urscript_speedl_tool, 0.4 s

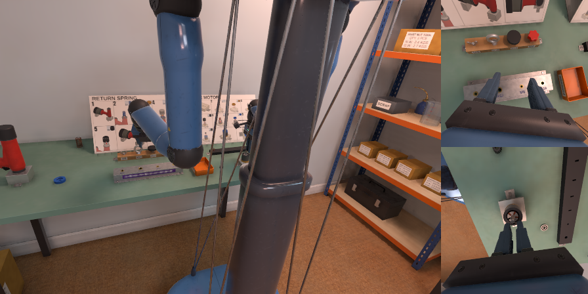R 193 519 1071, 0 100 0, -38 0 93, 13. L -284 463 936, -3 87 50, 100 0 7, 58. Base. Camera 603, 3 43 90, 100 -8 0

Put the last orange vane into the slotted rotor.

speedl(in_tool([0.051, 0.058, -0.060, 0.00, 0.00, -0.60]), a=5) # right
rq_move(219) # right
speedl(in_tool([0.000, 0.000, 0.000, 0.00, 0.00, 0.00]), a=5) # left
rq_move(97) # left
set_base([0.000, 0.000, 0.000])
